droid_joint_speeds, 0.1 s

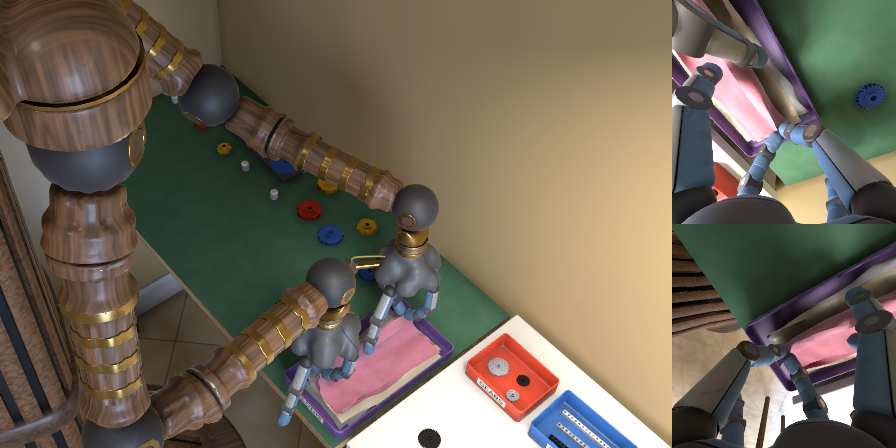R joints -57 -22 34 108 15 -89 82, 403 -195 848, -1 5 -100, 54 -84 -5, 0, tips 0 -9 177, 115 0 177, 1 10 177, -123 0 175. L joints -5 33 -55 59 29 -79 -10, 603 -131 849, -2 -5 -100, -49 87 -3, 0, tips 0 4 177, 115 0 177, 0 -15 177, -116 0 177. Torso joints 623. Base. Camera 21 -1018 2297, 29 59 -75, 91 -41 3

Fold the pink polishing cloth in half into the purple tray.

[-0.11, -0.01, -0.02, -0.06, 0.00, 0.08, 0.11, 1.00, 0.000, 0.000, 0.000, 0.000, 0.000, 0.000, 0.000, 0.000, 0.000, 0.000, 0.000, 0.000, 0.08, -0.06, -0.02, 0.03, -0.04, 0.02, -0.05, 1.00, 0.000, 0.000, 0.000, 0.000, 0.000, 0.000, 0.000, 0.000, 0.000, 0.000, 0.000, 0.000, 0.002, 0.000, 0.000, 0.00]
